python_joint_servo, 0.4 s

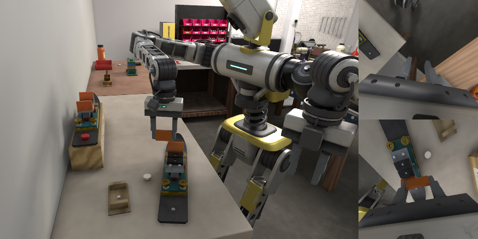R joints 101 16 -99 95 100 -84 28, 416 -8 144, 0 0 -100, 77 -64 0, 51. L joints 47 80 -23 116 95 -116 -135, 334 388 216, -1 0 -100, -21 98 0, 34. Torso joints 424. Base. Camera 786 555 514, -55 -72 -42, -81 59 3
right.servo_j([1.764, 0.275, -1.720, 1.656, 1.751, -1.462, 0.486])
right.gripper.move(0.051)
left.servo_j([0.824, 1.390, -0.400, 2.025, 1.657, -2.018, -2.348])
left.gripper.move(0.034)
torso.move(0.424)
base.move(0.000, 0.000, 0.000)

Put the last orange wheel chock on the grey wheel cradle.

right.servo_j([1.690, 0.006, -1.711, 1.360, 1.715, -1.455, 0.420])
right.gripper.move(0.042)
left.servo_j([0.824, 1.390, -0.399, 2.026, 1.658, -2.018, -2.347])
